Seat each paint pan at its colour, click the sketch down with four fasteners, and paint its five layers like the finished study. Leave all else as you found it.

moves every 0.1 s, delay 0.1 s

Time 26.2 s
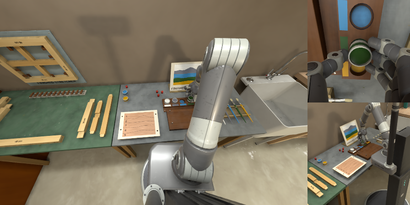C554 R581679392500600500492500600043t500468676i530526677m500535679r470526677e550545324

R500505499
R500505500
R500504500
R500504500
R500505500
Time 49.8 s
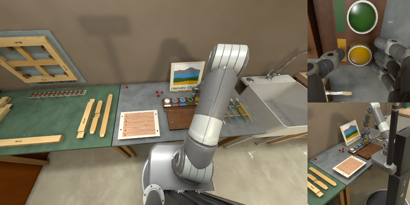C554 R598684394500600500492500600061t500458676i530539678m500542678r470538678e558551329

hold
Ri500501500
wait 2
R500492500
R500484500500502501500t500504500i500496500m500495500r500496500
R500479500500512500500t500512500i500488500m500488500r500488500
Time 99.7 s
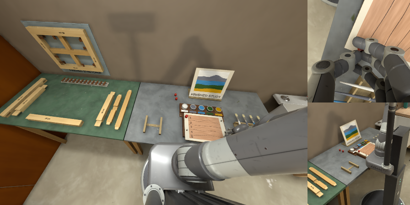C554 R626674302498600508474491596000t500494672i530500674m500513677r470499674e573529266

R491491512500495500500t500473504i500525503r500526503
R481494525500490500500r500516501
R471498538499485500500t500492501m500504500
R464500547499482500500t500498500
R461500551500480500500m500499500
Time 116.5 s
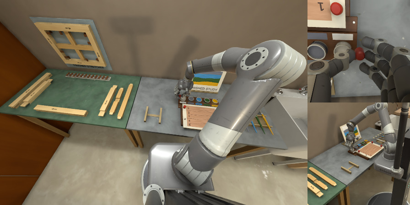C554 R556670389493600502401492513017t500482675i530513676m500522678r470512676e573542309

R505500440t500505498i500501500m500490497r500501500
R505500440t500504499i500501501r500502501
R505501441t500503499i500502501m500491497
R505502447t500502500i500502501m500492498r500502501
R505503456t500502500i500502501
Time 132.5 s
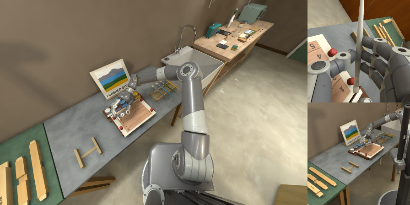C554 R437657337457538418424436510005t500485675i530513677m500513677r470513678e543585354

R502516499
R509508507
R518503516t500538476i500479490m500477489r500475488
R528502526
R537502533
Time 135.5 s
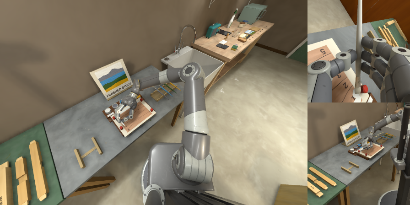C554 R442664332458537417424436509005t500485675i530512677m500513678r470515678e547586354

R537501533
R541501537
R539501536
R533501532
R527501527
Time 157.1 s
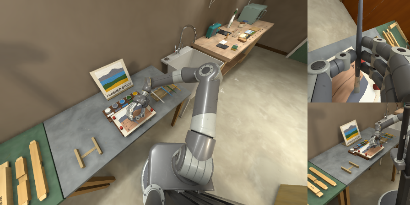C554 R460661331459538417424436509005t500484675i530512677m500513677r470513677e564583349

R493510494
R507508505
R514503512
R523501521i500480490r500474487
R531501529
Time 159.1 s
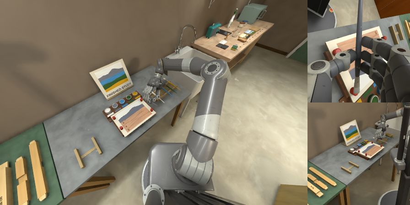C554 R493658372470566431420443481006t500484675i530512678m500513677r470513677e568577345

R525513552528491494500t500537478i500479490m500477489r500476488
R525513552528491494500
R526514552528491494500e502489492
R526516550529492494500e506491493
R524517547527492494500e507491492
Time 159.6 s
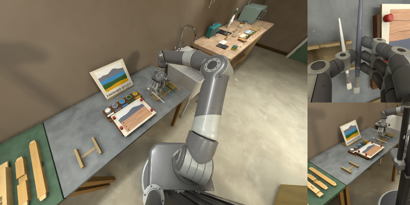C554 R507666401487594469421471445006t500484675i530512678m500513677r470513677e565570342

R517520535521494495500e505497496
R510525522513496497500
R506525511506498499500
R503520505
R501511501t500535480i500480490m500478489r500477489
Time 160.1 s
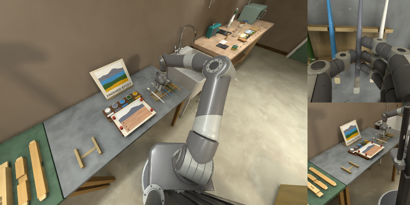C554 R514677415494600494425491434006t500484675i530512678m500513677r470513677e567571342

R500504500501500500500t500531484i500482492m500480491r500480491
Rt500526487i500485493m500483492r500483492
hold
R500501500
R500506500
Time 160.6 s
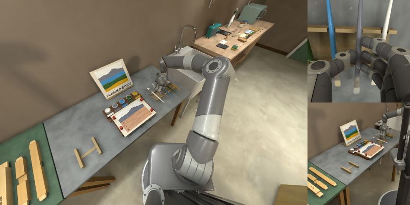C554 R514679416494600495425492434006t500484675i530512678m500513677r470513677e567572343

R500512500
R500514500
R500512500t500520491i500489495m500487494r500487494
R500506499t500507497i500496498m500496498r500495498
Rt500499500i500501500m500501500r500501500
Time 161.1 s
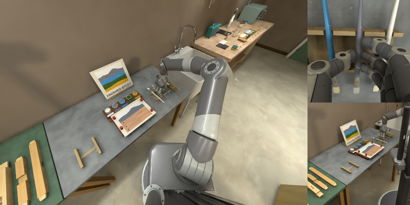C554 R514685416494600495425492434006t500484675i530512678m500513677r470513677e567574344

Rt500498500i500502500m500502500r500502500
R500500500t500497500i500503500m500503500r500503500
Rt500496500i500504500m500504500r500504500
Rt500495500i500508500m500506500r500505500
Rt500497500i500509500
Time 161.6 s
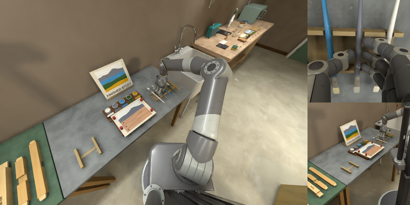C554 R514685416494600495425492434015t500479675i530516678m500517678r470517677e567575344

Rt500498500i500508500
hold
R500499500
R500492500
R502484502i500500501r500501501
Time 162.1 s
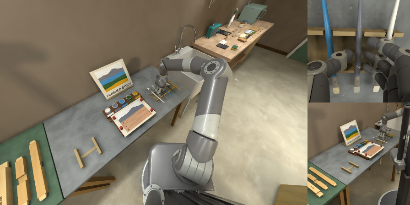C554 R514685416494600495425492434021t500477675i530525678m500521678r470521677e567575344

R514482512i500498500
R526485522i500497500
R526492522i500497500
R517498515
R507500507
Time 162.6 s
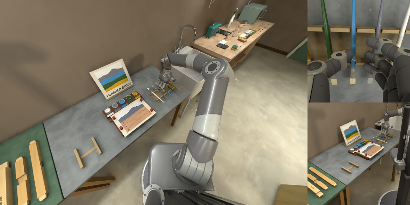C554 R523678424494600495425492434022t500477675i530522678m500521678r470522678e568574344

hold
R501500500
hold
R500501500
R500504500
R500508500e503506502
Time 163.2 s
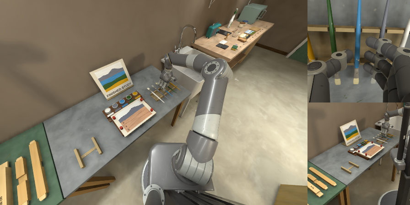C554 R524678425494600495425492434022t500477675i530522678m500521678r470522678e568575344

R500513500e504508503
R500515500t500503501i500495500m500497501r500495500
R500513500t500504501m500496501r500494500
R500508500t500504500i500494499m500496500
R500504500t500505500i500494500m500494500r500494500
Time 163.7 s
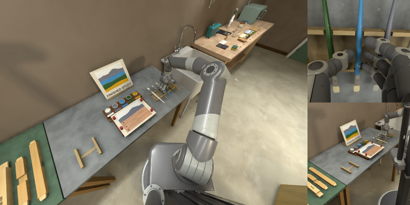C554 R525685425494600495425492434017t500479676i530518678m500519679r470518678e569579346

Rt500506500i500495500m500494500r500494500
Ri500495500m500495500r500494500
Rt500500499i500499500m500498500r500499500
Rt500516492i500491496m500491496r500491495
Rt500531482i500483492m500483492r500482491
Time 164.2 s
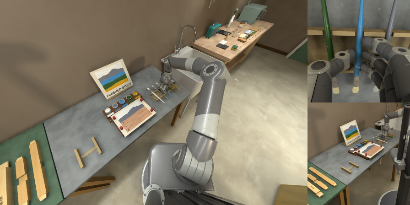C554 R524686425494600495425492434010t500482676i530514679m500514679r470514679e569580346

R500499500t500542473i500477488m500477488r500476488
R500492499t500540474m500478489
R499483499t500539475
R494471495498501500500i500478490
R485463490495502501500t500539476
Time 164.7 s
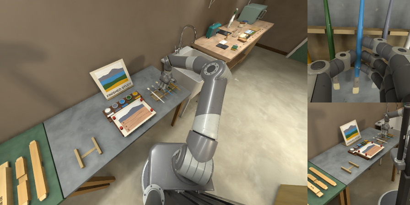C554 R524682425494600495425492434005t500484674i530513677m500513678r470512678e569578345

R469470481489505504500
R456481473483508506500e483507509
R451488470480509506500e481513512
R450490468480509506500e480514513
R449491467480509506500e482514511
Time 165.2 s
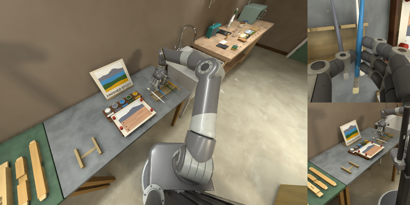C554 R504667411484594471419470449005t500484674i530513677m500513678r470512678e561576347

R450492467480509506500e484516511
R450492467481508506500e487516510
R450491467481508507500
R451491467480509507500
R451492467480509506500
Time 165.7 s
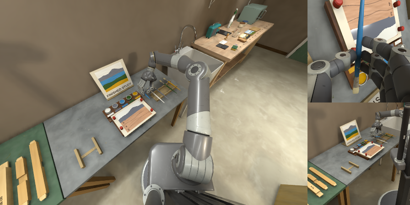C554 R476662393467576443418447478005t500484674i530513677m500513678r470512678e553583352

R451492466481509506500
R450492466481509507500
R452492467481509507500
R455495470482509506500
R467506478487507505500
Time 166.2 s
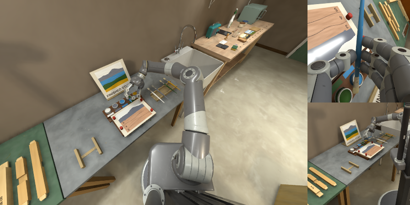C554 R448657374450547428423437512005t500484674i530513677m500513678r470512678e549593356

R482517487493504503500
R493519495497502502500
R498515499499501501500
R500509499
hold
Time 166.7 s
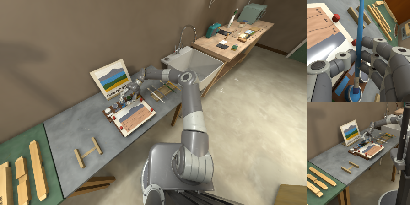C554 R441663369445538426426436522005t500484674i530513677m500513678r470513678e547601358

hold
hold
R500493501
R501485498
R505481483500499500500
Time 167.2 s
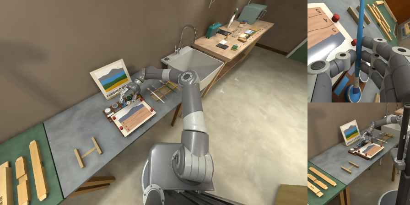C554 R441662368444538426427436522005t500484674i530513677m500513678r470513678e548600358

R509482465500497500500e521480492
R512488452500495500500
R514496446499494500500
R514499444499493500500
R514500443500493500500
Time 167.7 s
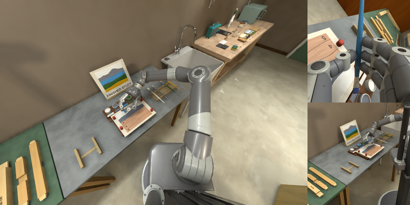C554 R447656346450538422425436517005t500484674i530513677m500513678r470513678e558590354

R514501444500494500500
R512504449500494500500
R506512464
R500519479499498499500
R498520491
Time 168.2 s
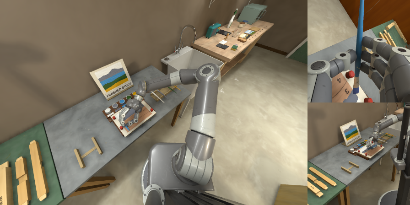C554 R452658322457538418424436510005t500484674i530513677m500513678r470513678e564585350

R500515498500499500500
R507508505
R514504511t500538477i500478489m500477489r500475488
R520502517
R525501522
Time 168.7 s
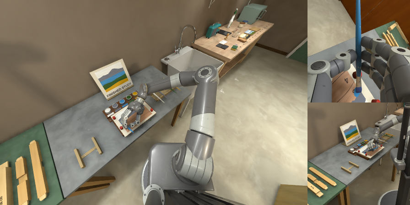C554 R455664322458538417424435509005t500485674i530511677m500513678r470515679e565588351

R530501526i500480490r500472486
R532501529
R530500529
R528501527
R527501526
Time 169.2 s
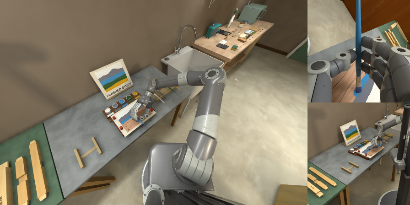C554 R471664336458537418424435509005t500485674i530511677m500513678r470515678e573588349

R527501526
R529501528
R532501530
R533500528
R531500525
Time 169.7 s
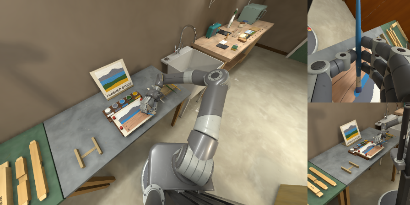C554 R487664350458538418424435509005t500485674i530511677m500513678r470515678e577590347

R524501520
R517500515
R509495507
R499490498
R483492482
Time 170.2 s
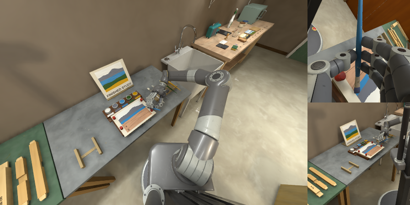C554 R496663358458538418424436510005t500485674i530512677m500513678r470513678e579591346

R469497469
R463499463
R463499462
R463500462
R463500463
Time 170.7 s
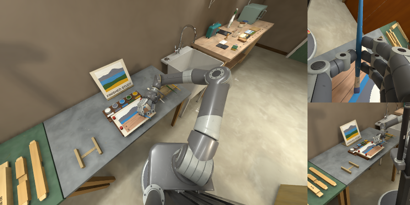C554 R479661340459538417423436509005t500485674i530512677m500513678r470513678e576586346

R463500463
R462499462
R462499462
R465501465
R479506479
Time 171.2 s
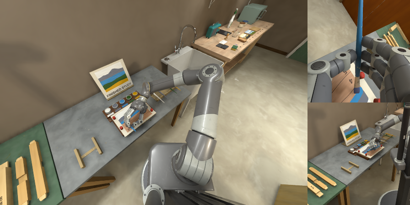C554 R458661319459538417423437509005t500485674i530512677m500513678r470513678e568584349

R495510494
R507508506
R515503513t500537478m500476488
R524502521
R532501528
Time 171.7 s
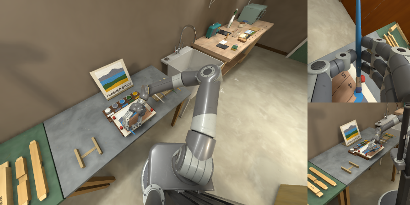C554 R459664319458538417424435509005t500485674i530511677m500513678r470515678e567586350

R537501532
R537501534
R536501535
R536501535
R537501535
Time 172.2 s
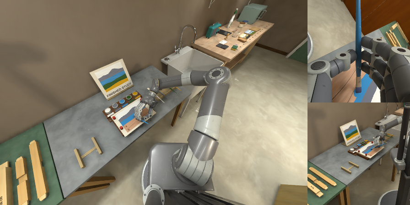C554 R478664336458538418424435509005t500485674i530511677m500513678r470515678e576586346

R537501533
R533501531
R528500528
R522501523
R516500517
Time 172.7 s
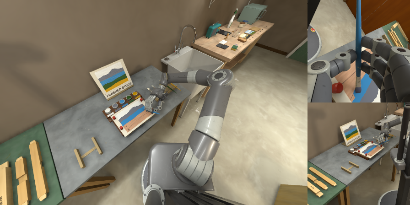C554 R495664353458538418424435510005t500485674i530511677m500513678r470514678e581589345

R508495508i500481491r500471485
R498490499
R482491483i500479490r500473486
R468497470
R463500464
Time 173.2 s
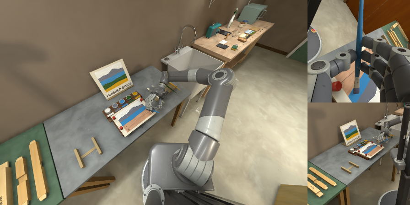C554 R492661351458538417424436509005t500485674i530512677m500513678r470513678e580587344

R462500464e493495501
R462500463e492497503
R462500463
R461499463
R461500463
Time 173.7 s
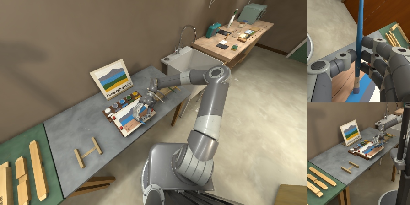C554 R471662330459538417423436509005t500485674i530512677m500513678r470513678e575584346

R462500464
R465500466
R479500479
R493500493
hold
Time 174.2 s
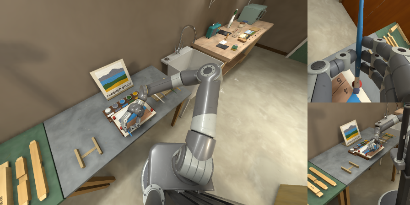C554 R456662315459538417423437509005t500485674i530512677m500513678r470513678e566584349

hold
R499506500
R500511501
R505508507
R512503513
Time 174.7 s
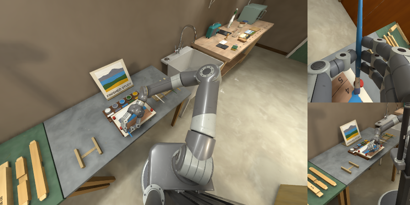C554 R456664315458537417424436509005t500485674i530512677m500513678r470514678e565586350

R521501520
R529501525
R532501526
R532501524t500536479
R530501525
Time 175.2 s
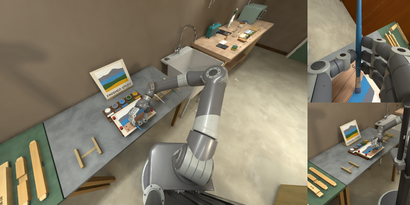C554 R469664327458538418424435509005t500485674i530511677m500513678r470514678e572586348

R527501526
R520501523
R513500517
R506495508
R501488501
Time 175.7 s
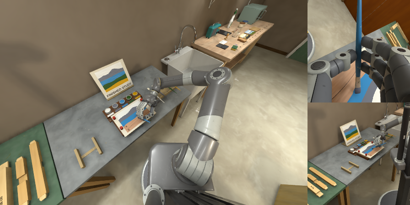C554 R479664337458538418424435509005t500485674i530512677m500513678r470514678e577587346

R499479500500500499500
R501474506502499499500
R511484524509497498500
R521497543516495496500
R526505551519494496500
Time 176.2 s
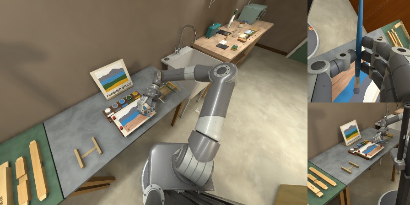C554 R483655345461547421422437501005t500485674i530512677m500513678r470513678e577579343

R527508553520493496500
R527509553520493495500
R527509553520494495500
R527510553520494495500
R529510553520494495500
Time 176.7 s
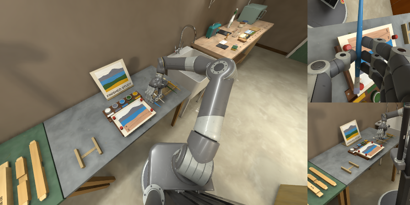C554 R498660374474575440419449471005t500484674i530512677m500513678r470513678e572573342

R528510553520493495500
R528509553520493495500e497500500
R528510553521494496500
R528511552521494496500
R528511552521494495500
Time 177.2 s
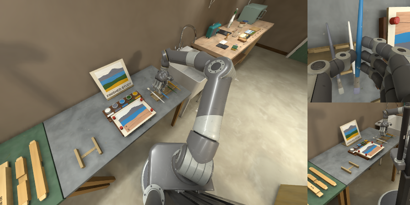C554 R513665403486594469421470446005t500484674i530512677m500513678r470513678e569572342

R525513549520494495500
R520519538515495496500
R514524525510497498500
R507525514506498499500
R503521505e505511504
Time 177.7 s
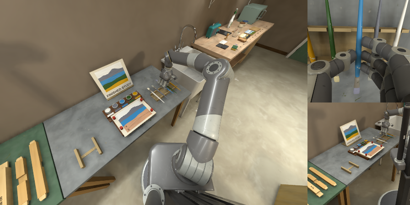C554 R524675424494600493425491435005t500484675i530512677m500513678r470513678e569575344

R500512501
hold
hold
hold
R500507500
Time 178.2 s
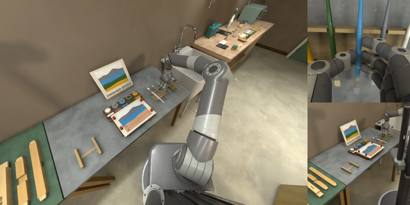C554 R525679425494600495425492434005t500484675i530512677m500513678r470513678e570578345

R500513500
R500514500
R500511500t500528486i500483492m500481491r500480491
R500506500t500510496i500494497m500493497r500493497
R500502500t500499500i500501500m500501500r500501500
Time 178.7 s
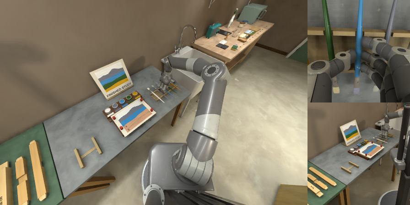C554 R525685425494600494425492434006t500484675i530512677m500513678r470513678e570581346

Rt500498500i500502500m500502500r500502500
Rt500497500i500503500m500503500r500503500
Rt500497500i500504500m500504500r500504500
Rt500494500i500508500m500506500r500506500
Rt500496500i500508500
